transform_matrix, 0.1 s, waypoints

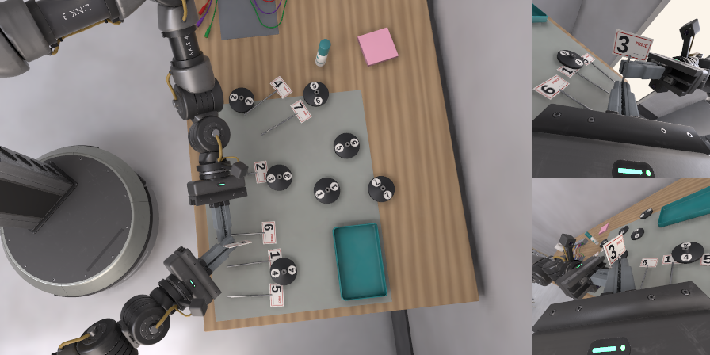R 559 320 117, 14 94 -30, 88 -25 -39, 3. L 538 326 89, 72 -66 -21, -54 -72 44, 3. Camera 623 359 1037, -10 12 -99, 78 63 0
right matrix: 0.446 0.884 0.140 0.559 0.207 -0.253 0.945 0.320 0.871 -0.392 -0.296 0.117; gripper: 0.003
left matrix: 0.443 -0.536 0.718 0.538 0.201 -0.721 -0.663 0.326 0.874 0.438 -0.212 0.089; gripper: 0.003

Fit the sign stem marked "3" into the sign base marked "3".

right matrix: 0.444 0.885 0.139 0.559 0.204 -0.251 0.946 0.320 0.872 -0.392 -0.292 0.117; gripper: 0.000
left matrix: 0.443 -0.536 0.719 0.538 0.202 -0.721 -0.662 0.326 0.874 0.438 -0.211 0.089; gripper: 0.022
